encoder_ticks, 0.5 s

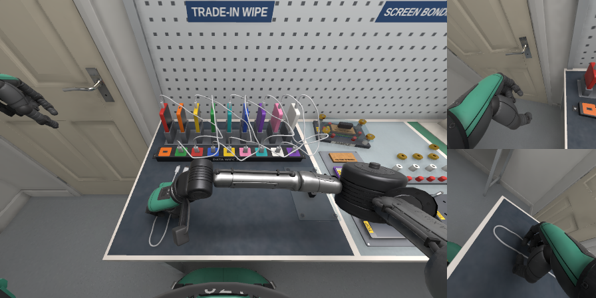R joints 61 18 -87 111 53 -56 7, 288 155 13, 0 2 -100, 9 100 2, 9, tips 18 30 106, 18 64 108, 6 43 74, -10 40 66, -21 39 60. L joints 115 101 -93 125 71 -74 66, 433 407 254, 16 -23 -96, -82 -57 0, 26, tips 15 -19 124, 15 -75 125, 7 -43 75, -10 -40 66, -21 -39 59. Torso joints 286. Base. Head 0 43. Camera 118 0 489, 67 0 -74, 0 -100 0
2737,2252,1063,3310,2647,1406,2129,9,18,30,106,18,64,108,6,43,74,-10,40,66,-21,39,60,3352,3195,989,3474,2861,1203,2797,26,15,-19,124,15,-75,125,7,-43,75,-10,-40,66,-21,-39,59,286,0,0,2048,2048,2541

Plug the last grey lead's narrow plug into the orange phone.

2719,2252,1050,3290,2630,1429,2118,9,18,29,106,18,64,108,6,43,74,-10,40,66,-21,39,60,3352,3195,989,3474,2861,1203,2797,25,15,-18,124,15,-75,125,7,-43,75,-10,-40,66,-21,-39,59,286,0,0,2048,2048,2540
